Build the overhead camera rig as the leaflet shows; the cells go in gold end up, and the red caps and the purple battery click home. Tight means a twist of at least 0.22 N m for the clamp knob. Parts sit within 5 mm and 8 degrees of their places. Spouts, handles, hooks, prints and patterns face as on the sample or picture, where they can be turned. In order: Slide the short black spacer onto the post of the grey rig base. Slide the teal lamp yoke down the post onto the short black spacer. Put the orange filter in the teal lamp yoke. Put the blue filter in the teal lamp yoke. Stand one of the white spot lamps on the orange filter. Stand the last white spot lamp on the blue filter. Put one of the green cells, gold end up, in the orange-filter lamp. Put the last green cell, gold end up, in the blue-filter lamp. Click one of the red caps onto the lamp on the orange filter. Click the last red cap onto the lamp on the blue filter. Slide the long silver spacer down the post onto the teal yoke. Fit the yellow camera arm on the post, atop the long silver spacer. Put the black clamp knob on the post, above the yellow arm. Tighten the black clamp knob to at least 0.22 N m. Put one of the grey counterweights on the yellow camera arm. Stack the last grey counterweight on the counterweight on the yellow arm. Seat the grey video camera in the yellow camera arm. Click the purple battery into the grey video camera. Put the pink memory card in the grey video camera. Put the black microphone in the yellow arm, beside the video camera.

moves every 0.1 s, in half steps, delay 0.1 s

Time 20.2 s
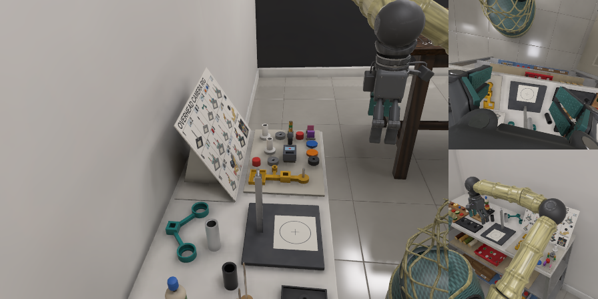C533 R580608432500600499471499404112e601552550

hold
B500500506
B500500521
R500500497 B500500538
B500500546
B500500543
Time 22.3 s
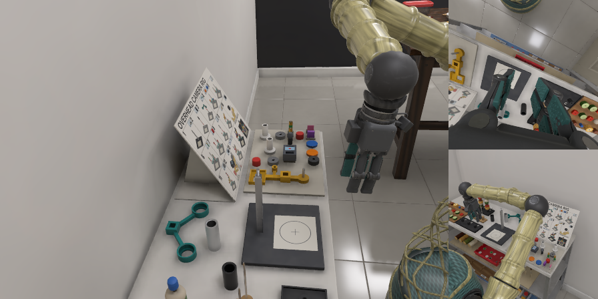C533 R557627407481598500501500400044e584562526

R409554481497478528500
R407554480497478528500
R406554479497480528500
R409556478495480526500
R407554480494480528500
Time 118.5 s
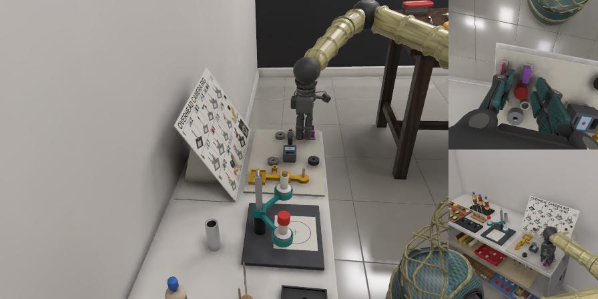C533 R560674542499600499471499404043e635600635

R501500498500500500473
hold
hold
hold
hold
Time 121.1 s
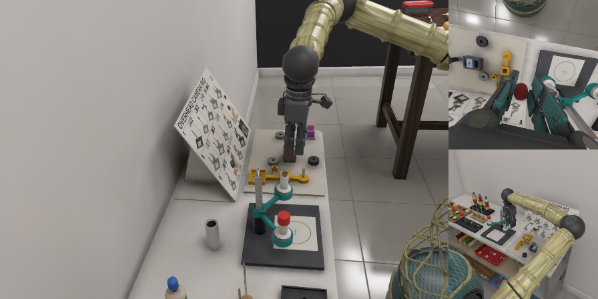C533 R537635459496600503471501404028e587573567

R480484417
R483496440
R490508467
R497514488
R501512498
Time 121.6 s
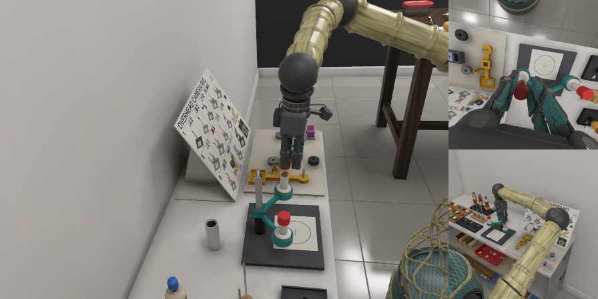C533 R533634445496600503471501404028e583573554

R500504500
hold
R500500500
hold
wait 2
R502508501
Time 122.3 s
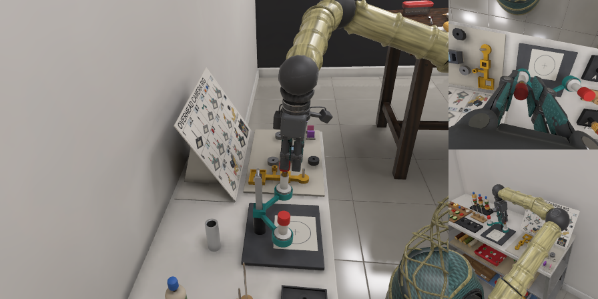C533 R533635445496600502471501404028e583573554

R502518501
R502522501
R500522500
R500520500
R499520502
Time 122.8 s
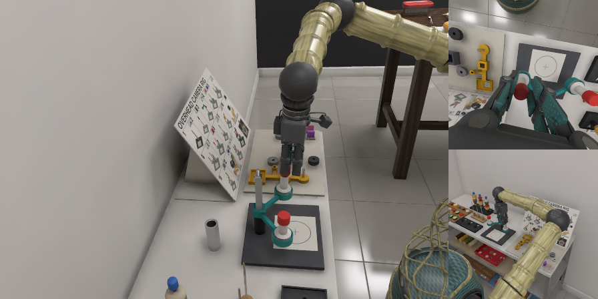C533 R533640445496600502471501404028e582576554

R499518504496500502500
R502516507492500504500
R504514508488500506500
R504518505488500506500
R503524502492500504500
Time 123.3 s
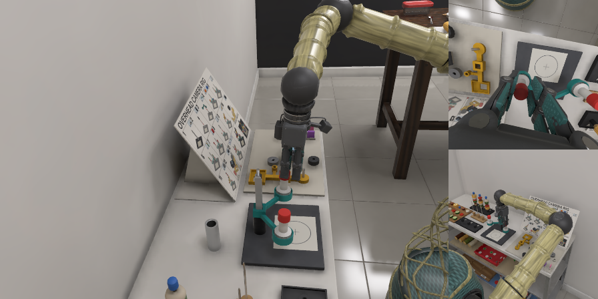C533 R533644446492600496471494404028e583579561

R502528501
R502530501
R500532500
R500530500501500496500
R500530500
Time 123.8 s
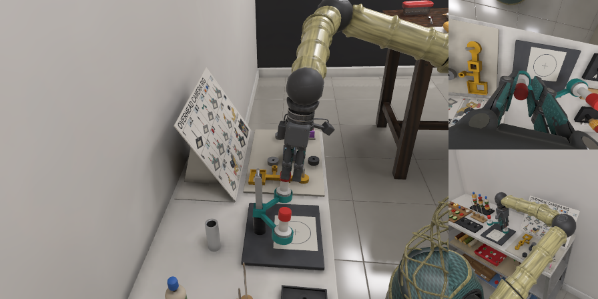C533 R534645447488599493471490405028e583579562

hold
hold
R500516500
R500504500e496512499
R500498500
R500494500500500497512
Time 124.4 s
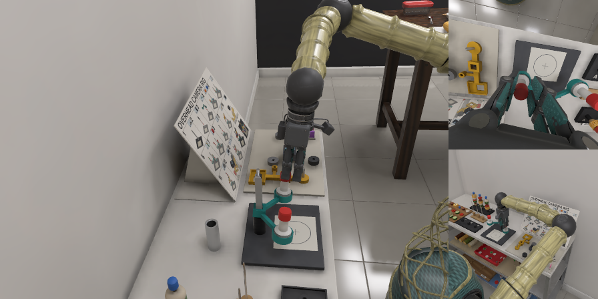C533 R534645447489599493471490405028e583580563

R501494498
hold
hold
hold
hold
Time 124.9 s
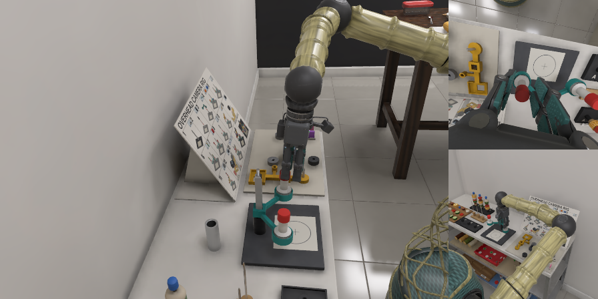C533 R534644447490599493471490405040e583580562

R502488501
R502474501500500500508
R496456502
R488450503501500498500
R464466505
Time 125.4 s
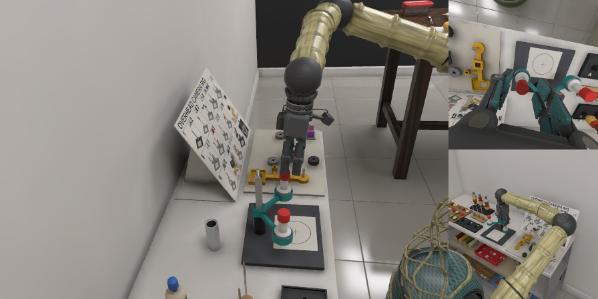C533 R533636447491599493471491405048e584576562

R440488507501500498500
R417510510502500497500
R404520507504500495500
R398526498504500495500
R398526488502500497500
